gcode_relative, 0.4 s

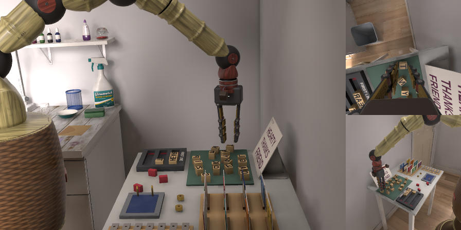R 773 26 63, 0 0 -100, 83 -56 0, 30. Base. Camera 178 -1300 550, 27 92 -27, 95 -30 -6

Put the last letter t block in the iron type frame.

G91 G1 X0.1 Y0.0 Z-16.2 A0.4 B-0.4 C0.5 S29.6
